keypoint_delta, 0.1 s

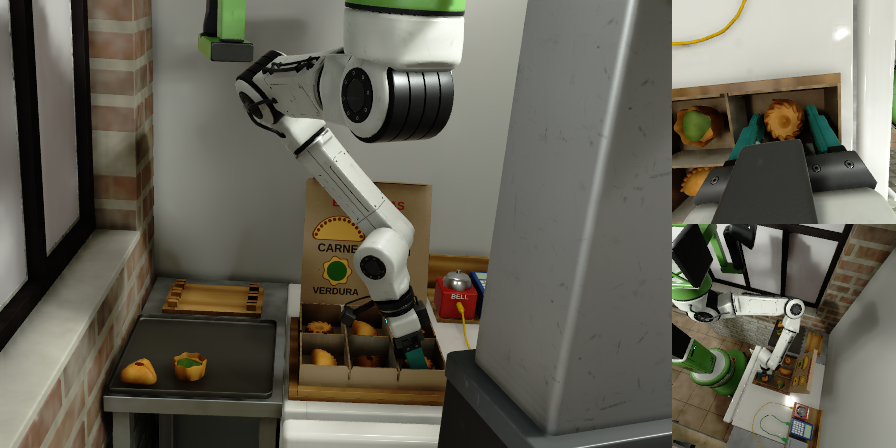R 191 664 1182, 38 92 5, 13 0 -99, 62. Base. Camera 696, 2 33 94, 100 -7 0

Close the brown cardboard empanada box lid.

R500495500 B500500500
